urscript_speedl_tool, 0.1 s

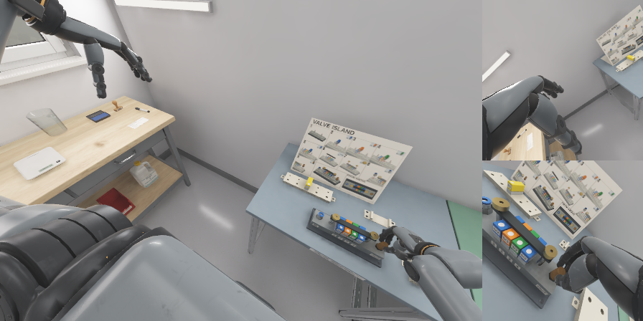R 527 638 171, -1 100 -1, 37 1 93, 12, tips 16 34 123, 25 63 124, 6 61 124, -13 40 64. L -295 167 420, 0 100 0, -51 0 -86, 96, tips 17 13 122, 29 -106 123, 6 -107 125, -18 -107 121. Base. Camera 720, 0 73 68, 100 0 0

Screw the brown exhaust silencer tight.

speedl(in_tool([0.000, 0.000, 0.000, -0.02, -0.01, 2.16]), a=5) # right
rq_move(255) # right
set_thumb([0.000, -0.013, 0.006]) # right
set_index([0.000, 0.000, 0.000]) # right
set_middle([0.000, 0.000, 0.000]) # right
set_ring([0.000, 0.000, 0.000]) # right
speedl(in_tool([0.000, 0.000, 0.000, 0.00, 0.00, 0.00]), a=5) # left
rq_move(0) # left
set_thumb([0.000, 0.000, 0.000]) # left
set_index([0.000, 0.000, 0.000]) # left
set_middle([0.000, 0.000, 0.000]) # left
set_ring([0.000, 0.000, 0.000]) # left
set_base([0.000, 0.000, 0.00])
